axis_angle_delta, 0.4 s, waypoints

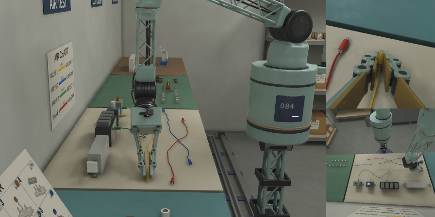R 473 -612 878, 69 5 -73, 7 -100 0, 11. Base. Camera 1775 -593 1484, -96 2 -27, 2 100 2

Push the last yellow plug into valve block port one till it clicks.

position: -1.7 -0.3 3.8; rotation: -0.02 0.03 -1.00 10.4; gripper: 0.0
base: 0.0 0.0 0.0
